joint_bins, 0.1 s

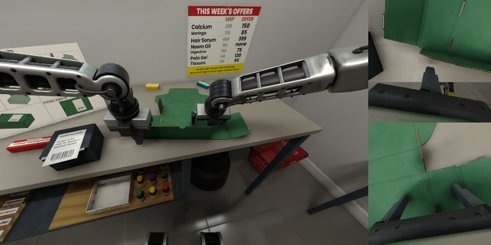R joints 108 27 -120 105 -109 60 -95, 512 -98 18, 47 0 -88, 0 -100 0, 110. L joints 112 43 -112 119 -83 75 -107, 385 150 47, 7 0 -100, 0 -100 0, 0. Torso joints 304. Base. Head 0 42. Camera 121 0 364, 74 0 -67, 0 -100 0

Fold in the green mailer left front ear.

128 128 128 128 128 128 128 255 128 128 128 128 128 128 128 1 128 128 128 128 128 128
